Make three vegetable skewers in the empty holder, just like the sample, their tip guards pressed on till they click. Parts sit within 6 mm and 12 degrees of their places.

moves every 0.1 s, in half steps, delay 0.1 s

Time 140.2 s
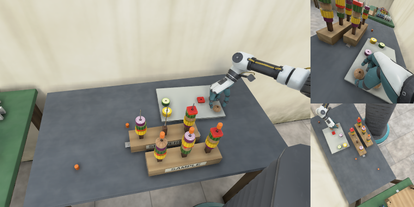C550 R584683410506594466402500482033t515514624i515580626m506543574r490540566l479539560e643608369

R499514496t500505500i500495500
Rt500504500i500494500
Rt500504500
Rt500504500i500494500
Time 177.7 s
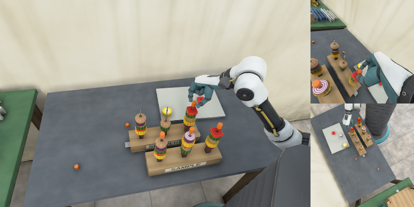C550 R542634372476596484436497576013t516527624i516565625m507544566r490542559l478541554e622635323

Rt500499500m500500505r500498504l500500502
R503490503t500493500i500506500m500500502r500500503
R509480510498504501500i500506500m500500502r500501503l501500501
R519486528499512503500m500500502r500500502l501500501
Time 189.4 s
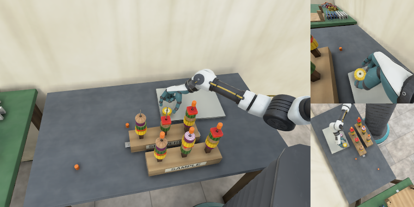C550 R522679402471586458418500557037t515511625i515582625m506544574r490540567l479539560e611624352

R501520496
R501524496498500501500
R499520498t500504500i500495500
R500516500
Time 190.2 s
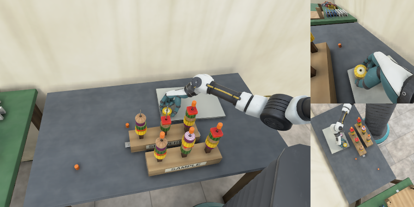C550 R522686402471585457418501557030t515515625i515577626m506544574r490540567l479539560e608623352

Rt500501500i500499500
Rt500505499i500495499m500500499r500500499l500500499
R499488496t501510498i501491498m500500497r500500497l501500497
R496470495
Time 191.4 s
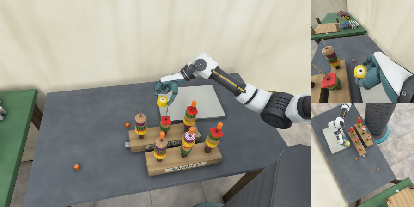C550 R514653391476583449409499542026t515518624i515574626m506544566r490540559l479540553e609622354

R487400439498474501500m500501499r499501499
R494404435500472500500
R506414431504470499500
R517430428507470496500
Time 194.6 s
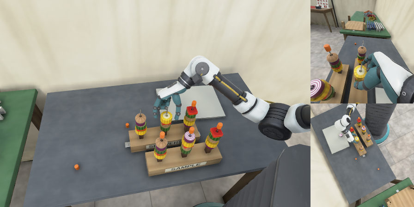C550 R517650368496586449400500508044t515507625i515586626m506544571r490542562l479539556e605626345

R502474512r500498504l501500503
R510464532t500504500i500496500r500498503
R523464554498502501500t500503500
R537488566497504499500t500503500
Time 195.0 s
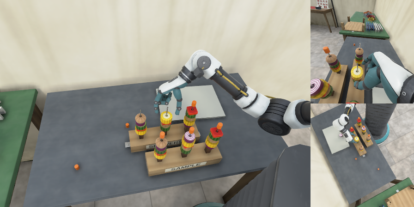C550 R518646372496586449400500508040t515509625i515584626m506543574r490540566l479539560e606624349

R550524566496506499500t500502500i500496500
R561554561496510501500t500503500i500496500
R565566555496512501500
R566568551498512501500t500503500
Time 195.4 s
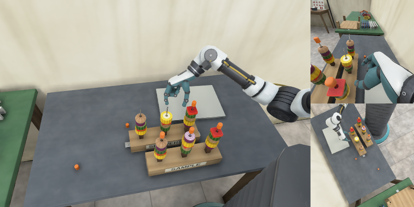C550 R529652386493584447401500513035t515512625i515580626m506543574r490540566l479539560e616620359

R566566549500514500500i500496500l500500499
R567566548502516499500t501507499i501492499m500500498r500500498l500500498
R567564548504516499500t500502500i500498500m500501500r500499500l500500499
R565560547504516499500t500499500i500503500m500500501r500500501l500500501
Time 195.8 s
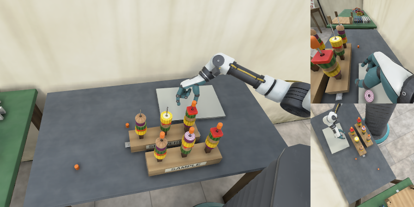C550 R542666397488584447403501523027t515517624i516574625m506543573r490540565l479539559e628618362

R561554542504516499500t500498500r500500501l500500501
R548544531504512501500i500503500
R529534518
R513520508502504499500
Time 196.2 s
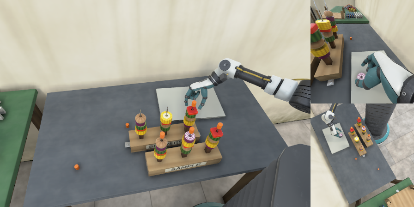C550 R553677405483585451405500532031t515515624i515578626m506543575r490540566l478539560e635616363

hold
hold
hold
R499498498
R497508499
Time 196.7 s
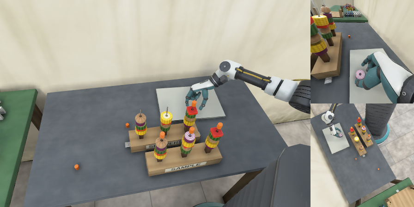C550 R554679406483586451406500534031t515515624i515579626m506543575r490540566l478539560e635616363

R497518499
R497524497
R499522496t500505500i500495500
R499518496
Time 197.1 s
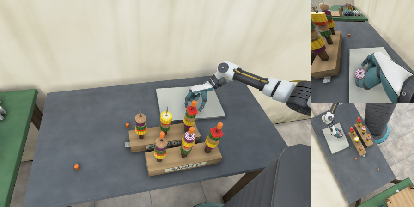C550 R554683406483586451406500534031t515515624i515579626m506543575r490540566l478539560e632617363

R499512498t500505500i500495500
R499506498t500504500i500495500
Rt500504500i500495500
Rt500504500i500494500
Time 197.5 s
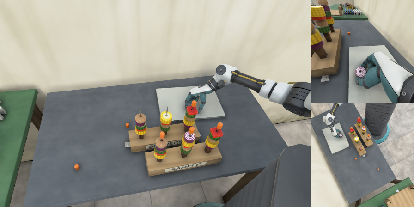C550 R554687406483586451406500534023t515521624i515573626m506543575r490540566l478539560e630618362

Rt500502499i500497499
Rt500506499i500493499m500500498r500500498l501500499
R499488496t500510498i501490498m500500497r500500497l501500497
R498470494t500509498i501492498m500500497r500500497
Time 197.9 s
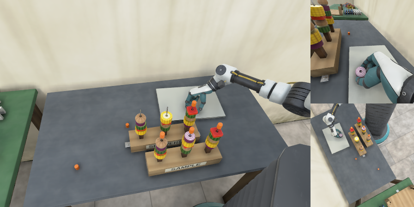C550 R554687406483586451406500534020t515522624i515570626m506543574r490540565l479539559e629618362

R493446490t500510498i501491498m500500497r500500497l501500497
R483426480500496500500t501508499i501492498m500500497r500500497
R473412469500494500500m500500497r500500497l500500498
R465404461500492500500i501493499m500500497r500500497l500500498
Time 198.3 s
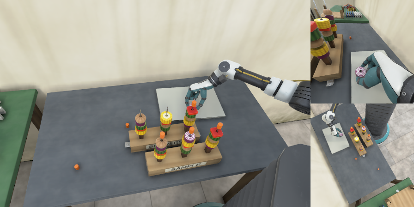C550 R551675403484586451405500532019t515522624i515569625m506543570r490540561l479539555e635617363

R462404458500492500500t500507499m500500497l500501498
R457406455498492501500m500500497r500501498
R453410450498490501500m500501498l500501499
R450414448500490500500r500501499l500501499
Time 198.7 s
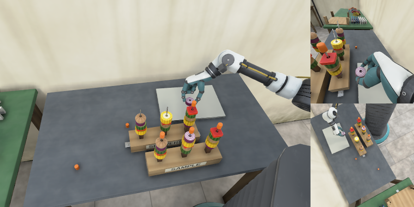C550 R543656395486586450404500527019t515522624i515570626m506543566r490540559l479540553e637615364

R447416445500490500500r499502499
R444418442498488501500
R444424440498488501500
R440428437500488500500
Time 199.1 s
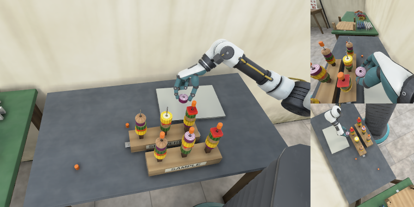C550 R534642385490586449402500520020t515522624i515570626m506544565r490542558l478541552e629617363

R440436435500488500500
R440448437500486500500
R450466447500488500500
R465486463500492500500
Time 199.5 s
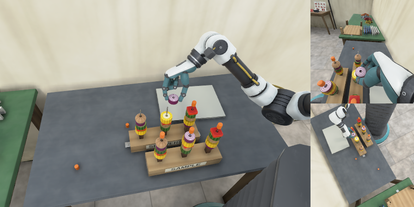C550 R520628371495586449401500510020t515522624i515570626m506544565r490542558l478541552e610621356

R483498478
R495500489
hold
R501498497
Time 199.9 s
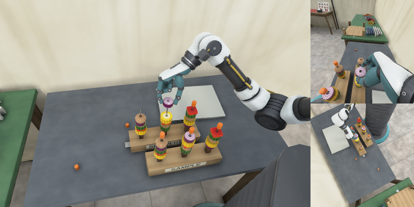C550 R517628368496586448400500508020t515522624i515570626m506544565r490542558l478541552e603622352

hold
hold
hold
R499504496
R499512496503500501500
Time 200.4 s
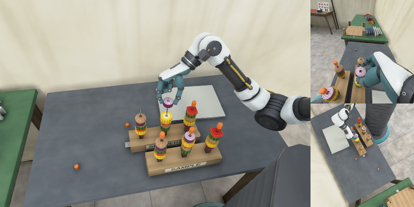C550 R517628368496586448400500508020t515522624i515570626m506544565r490542558l478541552e603622352

R501516496
R501516496
R501516497
R501518497
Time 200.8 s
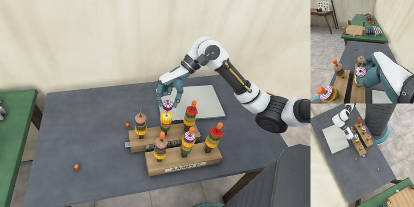C550 R517632367496586449400500508020t515522624i515570626m506544565r490542558l478541552e603623350

R501524497
R501534497
R501540497
R501540497
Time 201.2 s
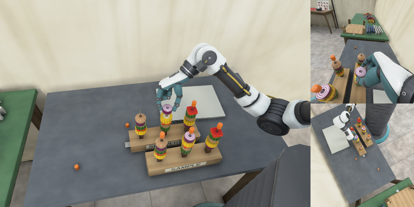C550 R517638368496586449400500508020t515522624i515570626m506544565r490542558l478541552e604624348

R499530496
R499518496t500505499i500495499
R499508498t500502500i500498500
R501502497t500499500i500501500
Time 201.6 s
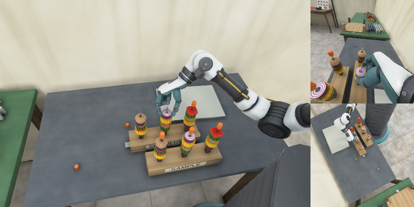C550 R517644367496586449400500508020t515522624i515570626m506544565r490542558l478541552e605625346

Rt500497500i500503500
R501498497t500495500i500505500
Rt500489500i500512500m500499504r500498503l500498502
Rt500492500i500510500m500500506r500498504l501498503
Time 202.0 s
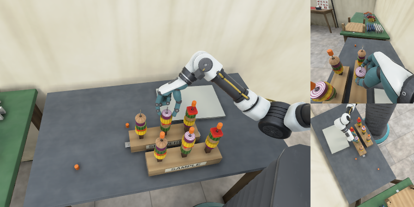C550 R517645368495586449400500508027t515518625i515574626m506544565r490542558l478541552e605626346

Rm500500506r501497504l500499505
Ri500501500m500500505r501498503
R501484504r500500502l500500503
R502466514t500504500i500498500m500500502r500501504l501500503
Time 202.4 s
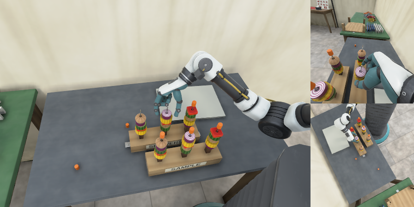C550 R517645368496586449400500508037t515511624i515583626m506544573r491539563l478539557e605626346

R505442530t500513500i500489500
R507422542t500512500i500489500r500501502
R510406551498502501500t500507500
R513400555498504501500t500504499i500494499r500500499l500500499
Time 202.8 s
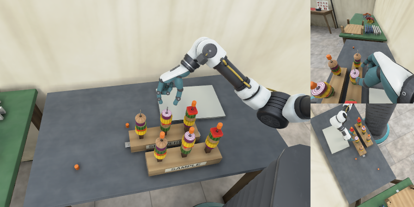C550 R518635373496586449400500508023t515521625i515574626m506544574r490540566l479539560e605622353

R514402552497504499500t500503500r499500500
R513406548497504499500t500501499i500495499
R509426537t500499500i500500501r500500501
R508446525t500501500i500499500
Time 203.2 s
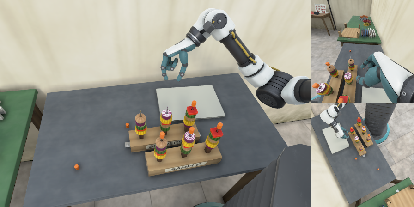C550 R521614386494585448401500511016t515525624i515567625m507544574r490540566l479539559e605611367

R504470511t500499500
Rt500502500i500496499
R501496497t500500501i500501500
Rt500502500i500498500r500500499
Rt500501500i500501500r500501500
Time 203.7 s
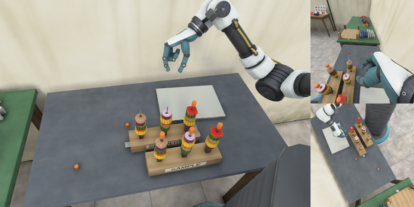C550 R521609389494585448401500511015t515525624i515567625m507544574r490540566l479539559e604607370

Ri500501500 B501501500
R501496497500502500500l500500501 B503506498
B508514496
B513523493
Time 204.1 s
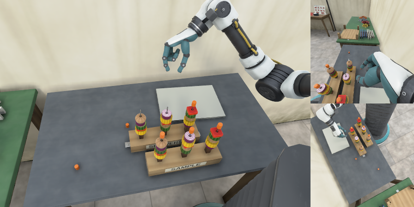C550 R521609389493585447401500513015t515526624i515568625m507544574r490541566l479539560e604607370

R491498490r500499500 B518532491
B522540488
B526547486
B529552484
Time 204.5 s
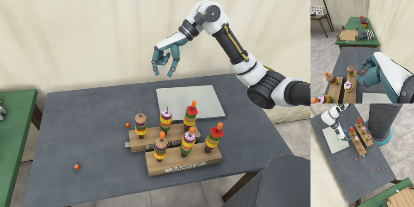C550 R510608382492585448401500516015t515526624i515568625m507544574r490540566l479539560e594607362

B531556483
B533559483
B534560482
B535561482
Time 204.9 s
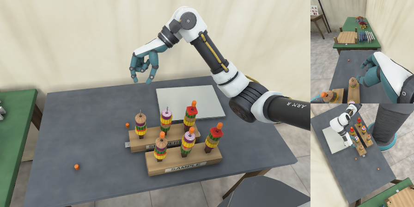C550 R492609372489585448402500521015t515526624i515568625m507544574r490540566l479539560e576607349

B533559482
B532558483
B529553484
B527548486
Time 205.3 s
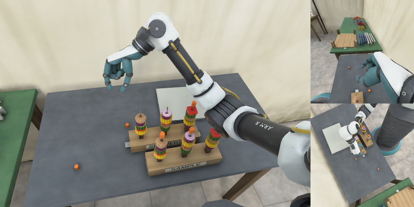C550 R472609363487585449403500526015t515526624i515568625m507544574r490540566l479539560e555607335

B523541488
B519535490
B514526492
B510518494
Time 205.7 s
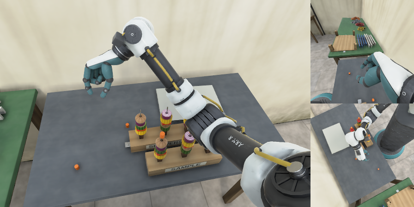C550 R460609358485585449404501529015t515526624i515568625m507544574r490540566l479539560e541607327

B505509497
hold
hold
hold
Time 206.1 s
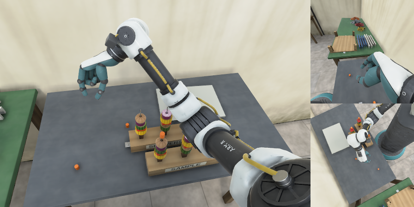C550 R457609357485585449404500530015t515526624i515568625m507544574r490540566l479539560e537607324

hold
hold
R491512490
R487530485
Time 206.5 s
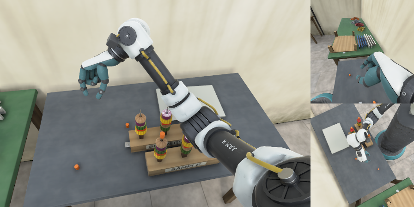C550 R457609357485585449405500530015t515526624i515568625m507544574r490540566l479539560e536607324

R481554479500502500500
R475570472
R469584468500502500500
R465588467
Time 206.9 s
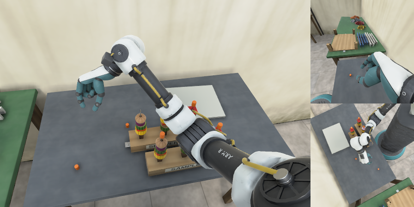C550 R452622353484585449405500530015t515526624i515568625m507544574r490540566l479539560e533613318

R462590466500502500500
R464594465
R465592467501502502500
R466592467
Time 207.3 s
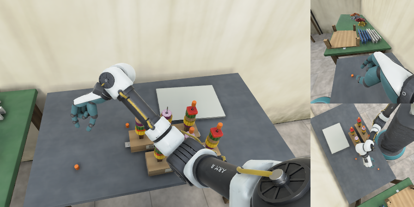C550 R444641346484584449405501531015t515526624i515568625m507544574r490540566l479539560e527620308

R465590467500502500500
R465592467500502500500
R465592467
R466592467500502500500
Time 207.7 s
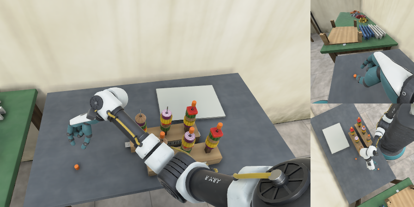C550 R437661340483584449405500532015t515526624i515568625m507544574r490540566l479539560e521624299

R470584470
R475574474
R482558483503502501500
R491536490
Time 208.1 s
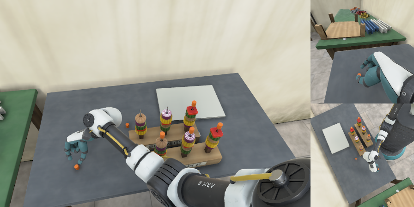C550 R431679334483584448405501533015t515526624i515568625m507544574r490540566l479539560e515624294

R496516495
hold
hold
hold
hold
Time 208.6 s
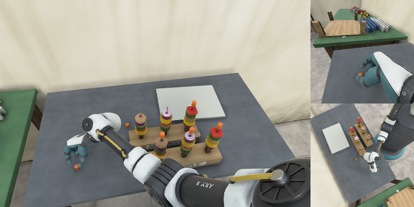C550 R430682334482584449406500533015t515526624i515568625m507544574r490540566l479539560e513623294

R499510498
R499522496498502501500
R499524496
R499520498t500504500i500496500
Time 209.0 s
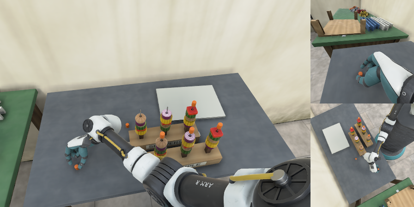C550 R430686334481584448406500534015t515526624i515568625m507544574r490540566l479539560e512622294

R499514498
R501512497t500504500
Rt500504500i500496500
hold
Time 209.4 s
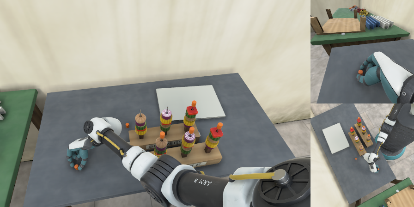C550 R430689334481584448406500534009t515530624i516564625m507544574r490540566l479539560e511621296

Rt500504500i500496500
Rt499504500i500496500
Rt500501500i500499500
Rt500504498i501495498m500500499r500501499l500500499
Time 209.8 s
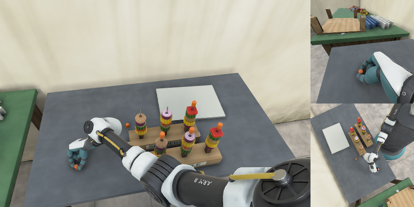C550 R430689334481584448406500534005t515533625i515561626m507544574r490540566l479539560e511621296

R501498497t501508497i502492497m500500497r500500497l501500497
hold
Rt501508498i501493498m500500497r500500497l501501497
Rm500500497r500500497l501500497
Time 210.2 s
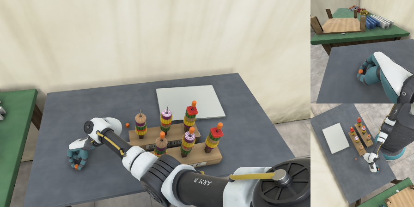C550 R430689334481584448406500534004t515534624i516560625m507544571r490540564l479539557e511621296

Rm500500497r500500497
Rm500500497r500500497l500500498
hold
R501488497t501506498i501494498m500500497r500500497l500500498
R502470499t501506499i500494499m500500497r499501498l500501498
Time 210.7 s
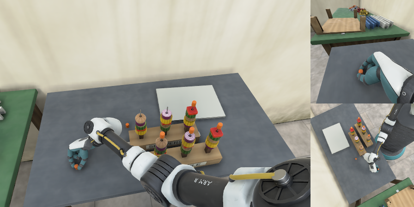C550 R430689334481584448406500534004t515534624i516560625m507544567r491540560l479540554e511621296

R509446501t501505499i500495499
R521420506499498498500r499502500
R537404511497498499500m500500501
R552400517498498501500l500500501
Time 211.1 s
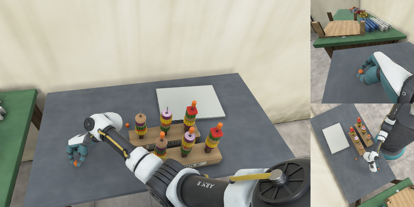C550 R432680335482584448406500534004t516534624i515560625m507544565r490541558l479541552e515624294

R563404520496496501500t500504499
R569408525496494501500i501496499r500500501
R576412529496494501500m500500501
R579418530499492503500
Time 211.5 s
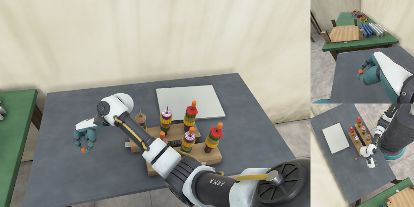C550 R442663338482583447405500533004t516533624i515560625m507544566r490542558l478541553e528626298

R583422531499490503500l501500501
R585424532499488503500
R587430531498488501500
R588434533499486503500
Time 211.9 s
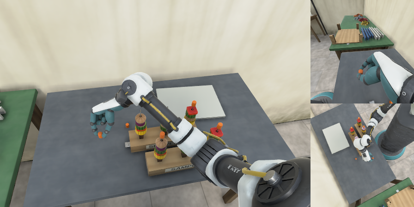C550 R461644346484583446403499526004t515533624i516561626m507544566r490542559l479541554e546620310

R590438535501484502500
R593442536501482502500
R597446535501480502500
R597452537500478500500
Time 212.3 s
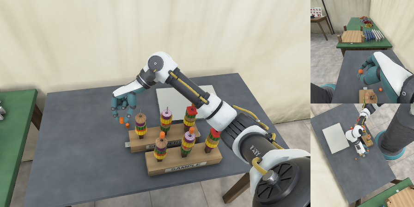C550 R480632353489583445401498515004t515533624i516561626m507544566r490542559l479541554e565606322

R597460537502474499500
R600466538501472497500
R597480537501472497500
R593496536501472496500
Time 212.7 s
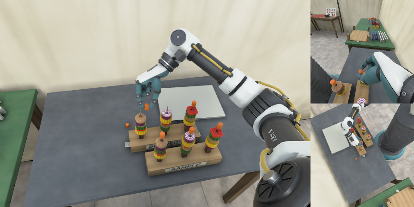C550 R501624361499583445400498498004t515533624i516561626m507544566r490542559l479541554e575591328

R571512526501478496500
R542524514501486497500
R515524502
hold
